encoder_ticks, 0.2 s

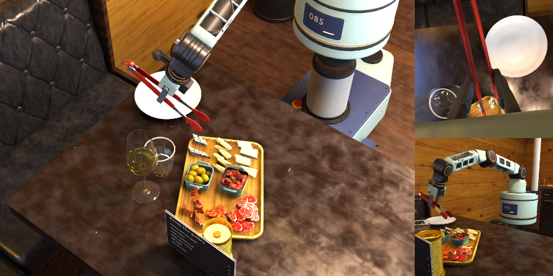R joints 6 72 13 37 -39 71 -87, 808 -129 133, 5 -42 -91, -99 -12 0, 30. Torso joints 119. Camera 1748 750 1475, -51 -39 -76, -61 79 0
2120,2871,2197,2463,1599,2861,1061,30,119

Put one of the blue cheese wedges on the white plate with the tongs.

2122,2890,2198,2441,1600,2863,1050,29,119
